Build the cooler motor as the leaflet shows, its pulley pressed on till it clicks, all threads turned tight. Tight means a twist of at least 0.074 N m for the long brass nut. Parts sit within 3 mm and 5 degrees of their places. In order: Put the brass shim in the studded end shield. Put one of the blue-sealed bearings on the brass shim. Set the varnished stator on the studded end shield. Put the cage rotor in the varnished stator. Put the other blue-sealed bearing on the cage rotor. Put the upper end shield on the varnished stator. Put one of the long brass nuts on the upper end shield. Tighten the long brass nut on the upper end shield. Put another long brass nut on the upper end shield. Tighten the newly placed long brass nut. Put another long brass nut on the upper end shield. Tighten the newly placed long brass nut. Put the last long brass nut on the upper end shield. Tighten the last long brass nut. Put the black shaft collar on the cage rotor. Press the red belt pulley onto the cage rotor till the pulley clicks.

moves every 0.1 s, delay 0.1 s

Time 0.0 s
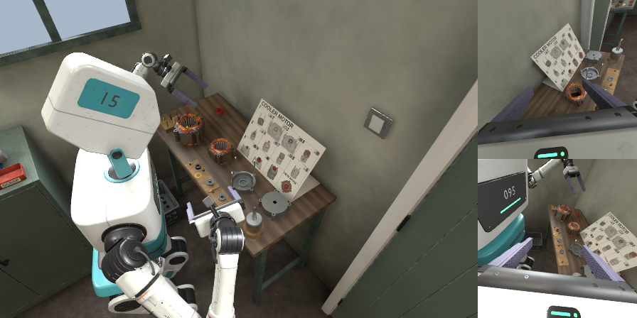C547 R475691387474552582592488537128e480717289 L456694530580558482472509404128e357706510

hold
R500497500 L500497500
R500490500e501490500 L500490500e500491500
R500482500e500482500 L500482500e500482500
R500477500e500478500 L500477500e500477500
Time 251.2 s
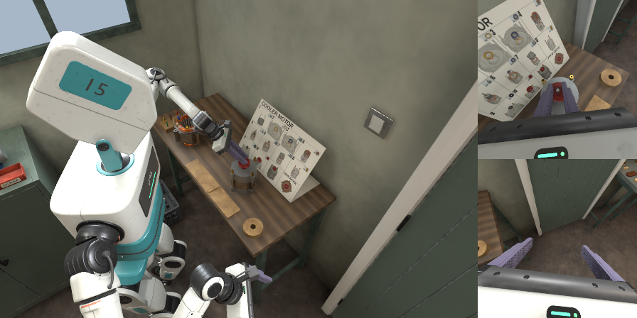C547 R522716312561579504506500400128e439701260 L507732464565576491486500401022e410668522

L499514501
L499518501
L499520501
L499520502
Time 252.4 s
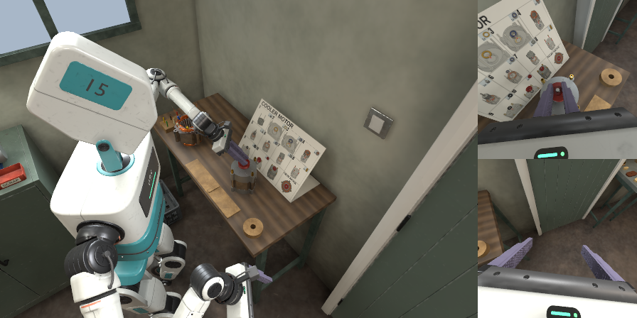C547 R522716312561579504506500400128e439701260 L507733464565576490485500401022e410669522

hold
L499499500500500500500
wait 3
L500500500
hold
hold
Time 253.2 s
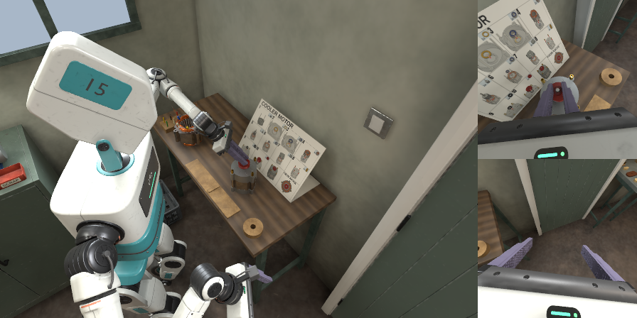C547 R522716312561579504507500400128e439701261 L507733464564576490485500401022e411668522

hold
L499500500500500500516
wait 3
L500500500
L500495500
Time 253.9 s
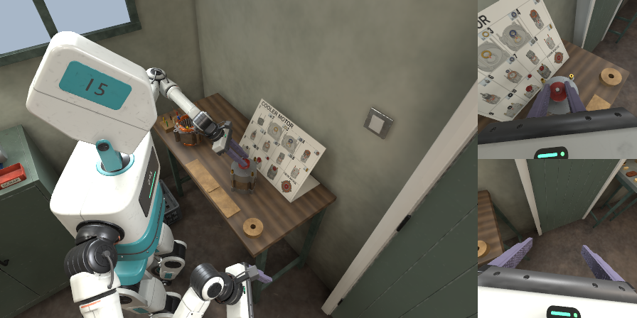C547 R522716312561579504507500400128e439701260 L507733464564576490485500401038e410668522

L500486501500500499522
L499474501
L498462500
L494456501500500502500
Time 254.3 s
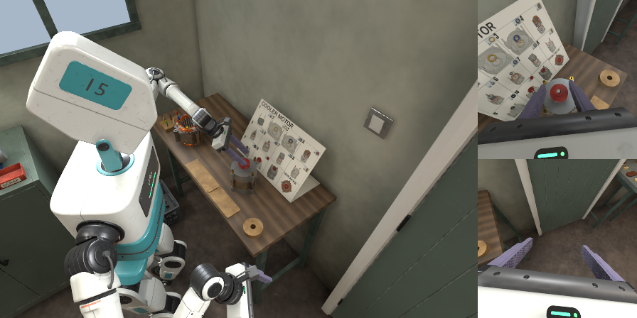C547 R522716312561579504507500400128e439701260 L506726464565576490485500401060e408668522

L488454502501500504500
L485459502501500504500
L486467501501500504500
L490476501
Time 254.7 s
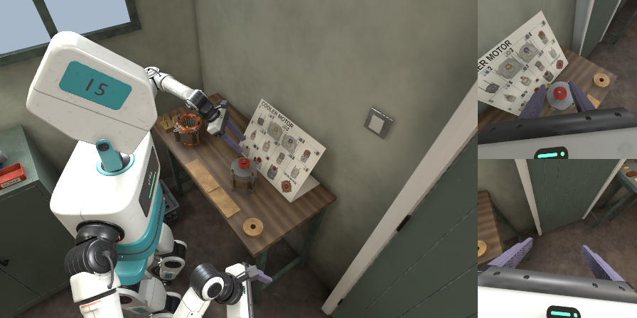C547 R522716312561579504506500400128e439701260 L503709465562578491485500401060e407667522

L494485501500500502500
L497493501
L499497500
hold
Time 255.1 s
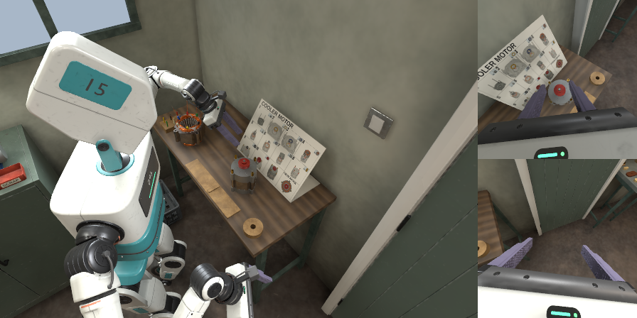C547 R522716312561579504506500400128e439701260 L499700465559580491485500401060e407666522

hold
hold
hold
hold
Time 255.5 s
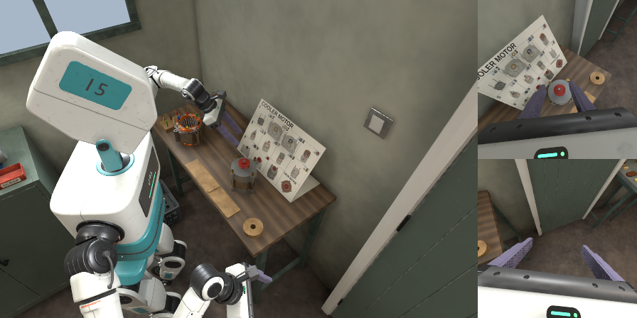C547 R522716312561579504506500400128e439701260 L499700465559580491485500401060e408666522

hold
hold
hold
hold
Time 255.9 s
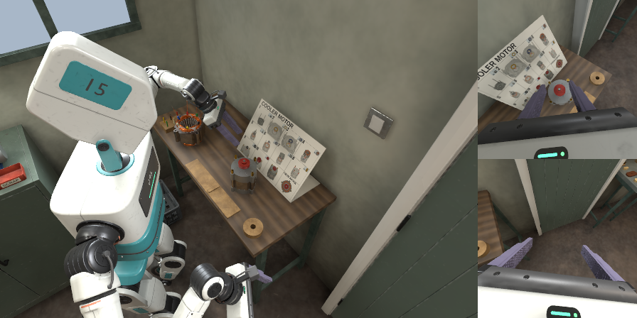C547 R522716312561579504507500400128e439701260 L499700465559580491485500401060e408666522

done
